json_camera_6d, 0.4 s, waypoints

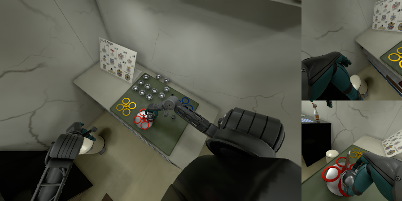R -2 117 775, -17 70 70, -90 -39 18, 32, tips 15 15 124, 14 79 125, 6 44 63, -10 43 56. L -346 172 547, 0 45 89, 76 57 -29, 96, tips 15 12 123, 21 -106 124, 4 -106 125, -13 -107 122. Base. Camera 1673, 0 -45 -89
{"right": {"position": [-0.002, 0.117, 0.775], "rotation": [-0.400, 0.596, -0.696, -0.901, -0.394, 0.181], "gripper": 0.032, "thumb": [0.015, 0.015, 0.124], "index": [0.014, 0.079, 0.125], "middle": [0.006, 0.044, 0.063], "ring": [-0.010, 0.043, 0.056]}, "left": {"position": [-0.346, 0.172, 0.547], "rotation": [0.645, -0.681, 0.347, 0.764, 0.575, -0.293], "gripper": 0.096, "thumb": [0.015, 0.012, 0.123], "index": [0.021, -0.106, 0.124], "middle": [0.004, -0.106, 0.125], "ring": [-0.013, -0.107, 0.122]}, "base": [0.000, 0.000, 0.000]}

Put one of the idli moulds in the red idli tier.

{"right": {"position": [0.000, 0.123, 0.786], "rotation": [-0.398, 0.597, -0.697, -0.902, -0.391, 0.180], "gripper": 0.017, "thumb": [0.015, 0.031, 0.122], "index": [0.017, 0.063, 0.123], "middle": [0.006, 0.044, 0.063], "ring": [-0.010, 0.042, 0.056]}, "left": {"position": [-0.346, 0.172, 0.548], "rotation": [0.645, -0.681, 0.346, 0.764, 0.575, -0.293], "gripper": 0.096, "thumb": [0.015, 0.012, 0.123], "index": [0.021, -0.106, 0.124], "middle": [0.004, -0.106, 0.125], "ring": [-0.013, -0.107, 0.122]}, "base": [0.000, 0.000, 0.000]}
